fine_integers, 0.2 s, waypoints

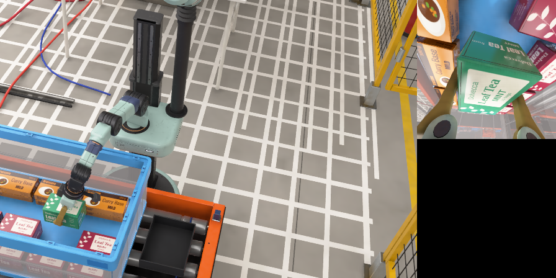R 474 -131 245, 6 -31 -95, 100 0 6, 84. Camera 1501 388 1797, -70 -5 -71, -18 98 12
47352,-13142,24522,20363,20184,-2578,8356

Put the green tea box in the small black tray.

47354,-13132,25262,20375,20175,-2614,8200
